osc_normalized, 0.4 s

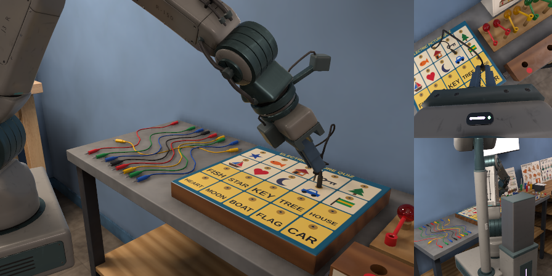R 532 -382 981, 56 -15 -81, -26 -97 -1, 10. Base. Camera 96 -759 1222, 48 81 -34, 86 -51 0

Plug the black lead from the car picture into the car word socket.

[-0.041, -0.067, -0.314, -0.057, -0.265, 0.196, 0.99, 0.000, 0.000, 0.000]
